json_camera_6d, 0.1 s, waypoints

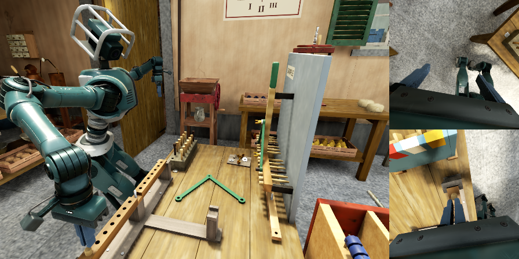R -254 263 481, 0 93 37, -96 -9 25, 5. L -243 -249 1384, 0 93 37, 23 36 -90, 110. Base. Camera 571, -1 -93 -37
{"right": {"position": [-0.254, 0.263, 0.481], "rotation": [-0.263, 0.353, -0.898, -0.965, -0.094, 0.246], "gripper": 0.005}, "left": {"position": [-0.243, -0.249, 1.384], "rotation": [0.973, -0.087, 0.212, 0.229, 0.359, -0.905], "gripper": 0.110}, "base": [0.000, 0.000, 0.000]}

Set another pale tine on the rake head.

{"right": {"position": [-0.244, 0.220, 0.507], "rotation": [-0.246, 0.354, -0.902, -0.969, -0.082, 0.232], "gripper": 0.034}, "left": {"position": [-0.244, -0.248, 1.385], "rotation": [0.973, -0.090, 0.211, 0.229, 0.357, -0.906], "gripper": 0.110}, "base": [0.000, 0.000, 0.000]}
